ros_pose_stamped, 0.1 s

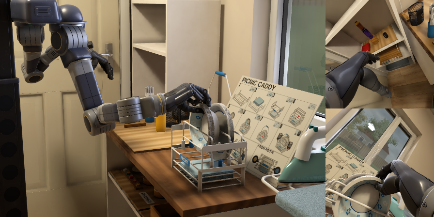R 314 -675 224, 83 -21 -51, 50 -12 86, 8, tips 15 35 125, 23 58 125, 6 58 126, -10 43 56, -22 42 50. L 405 220 177, 0 0 -100, -100 0 0, 96, tips 15 12 123, 21 -106 124, 4 -106 125, -13 -107 122, -28 -104 102. Base. Camera -526 -1711 530, 54 81 -23, 83 -55 0
right_pose: {position: {x: 0.3138, y: -0.6746, z: 0.2242}, orientation: {x: 0.684, y: 0.538, z: 0.300, w: 0.390}}
right_gripper: {position: 0.0081}
right_thumb: {thumb_x: 0.0147, thumb_y: 0.0345, thumb_z: 0.1245}
right_index: {index_x: 0.0233, index_y: 0.0576, index_z: 0.1254}
right_middle: {middle_x: 0.0065, middle_y: 0.0577, middle_z: 0.1256}
right_ring: {ring_x: -0.0104, ring_y: 0.0426, ring_z: 0.0559}
right_little: {little_x: -0.0220, little_y: 0.0420, little_z: 0.0505}
left_pose: {position: {x: 0.4047, y: 0.2203, z: 0.1767}, orientation: {x: 0.707, y: -0.707, z: -0.001, w: 0.001}}
left_gripper: {position: 0.0960}
left_thumb: {thumb_x: 0.0150, thumb_y: 0.0120, thumb_z: 0.1231}
left_index: {index_x: 0.0211, index_y: -0.1057, index_z: 0.1242}
left_middle: {middle_x: 0.0040, middle_y: -0.1062, middle_z: 0.1253}
left_ring: {ring_x: -0.0126, ring_y: -0.1069, ring_z: 0.1215}
left_little: {little_x: -0.0282, little_y: -0.1044, little_z: 0.1022}
base: {forward: 0.0000, left: 0.0000, turn_left: 0.000}

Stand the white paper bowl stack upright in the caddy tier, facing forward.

right_pose: {position: {x: 0.3141, y: -0.6748, z: 0.2040}, orientation: {x: 0.684, y: 0.538, z: 0.300, w: 0.390}}
right_gripper: {position: 0.0000}
right_thumb: {thumb_x: 0.0169, thumb_y: 0.0531, thumb_z: 0.1177}
right_index: {index_x: 0.0219, index_y: 0.0497, index_z: 0.1226}
right_middle: {middle_x: 0.0059, middle_y: 0.0502, middle_z: 0.1225}
right_ring: {ring_x: -0.0106, ring_y: 0.0428, ring_z: 0.0558}
right_little: {little_x: -0.0213, little_y: 0.0412, little_z: 0.0509}
left_pose: {position: {x: 0.4047, y: 0.2203, z: 0.1767}, orientation: {x: 0.707, y: -0.707, z: 0.000, w: 0.000}}
